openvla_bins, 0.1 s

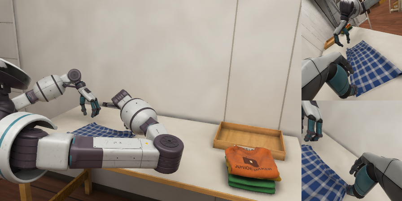R -126 129 1577, 4 86 50, 25 -50 83, 40, tips 21 28 153, 30 88 155, 6 88 155. L -388 82 1719, -3 95 30, -91 -15 38, 40, tips 22 -27 153, 30 -88 155, 5 -88 155. Base. Camera 1487, 3 -95 -30

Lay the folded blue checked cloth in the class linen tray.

129 126 127 125 125 129 86 128 128 128 128 128 128 128 128 128 127 126 128 128 128 128 87 128 128 128 128 128 128 128 128 128 128 128 128
